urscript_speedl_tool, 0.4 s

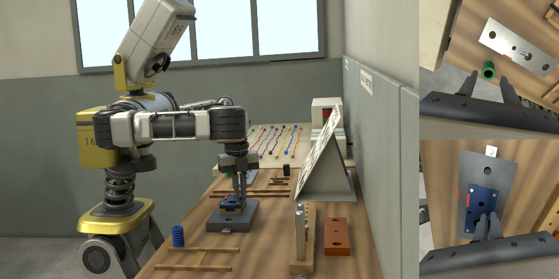R 61 409 1480, 0 100 0, 98 0 22, 8. L 45 404 2019, 0 100 0, 5 0 -100, 50. Base. Camera 485, -1 16 99, 100 7 0

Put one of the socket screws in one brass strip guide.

speedl(in_tool([-0.003, 0.001, 0.001, 0.00, -0.03, 2.19]), a=5) # right
rq_move(254) # right
speedl(in_tool([0.000, 0.000, 0.000, 0.00, 0.00, 0.00]), a=5) # left
rq_move(139) # left
set_base([0.000, 0.000, 0.000])
